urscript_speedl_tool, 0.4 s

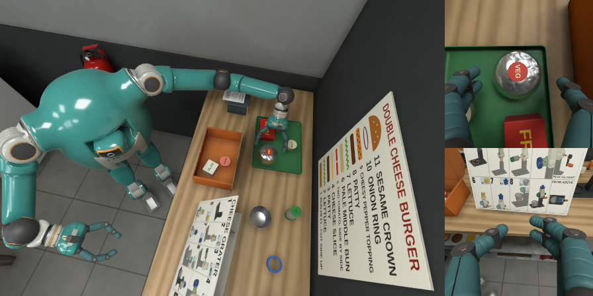R -328 758 47, 84 54 -10, -12 0 -99, 31, tips 0 -25 146, 12 24 147, -12 24 147. L 247 875 477, -13 83 -54, -97 -1 23, 112, tips 0 66 146, 12 -64 147, -12 -63 147. Base. Camera 959, 2 89 46, 100 -3 0

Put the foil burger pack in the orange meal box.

speedl(in_tool([0.000, 0.000, 0.000, 0.00, 0.00, 0.00]), a=5) # right
rq_move(190) # right
set_thumb([0.000, 0.000, 0.000]) # right
set_index([0.000, 0.000, 0.000]) # right
set_middle([0.000, 0.000, 0.000]) # right
speedl(in_tool([-0.015, -0.002, 0.057, 0.00, 0.00, 0.00]), a=5) # left
rq_move(30) # left
set_thumb([0.000, -0.004, 0.000]) # left
set_index([0.000, 0.000, 0.000]) # left
set_middle([0.000, 0.000, 0.000]) # left
set_base([0.000, 0.000, 0.000])
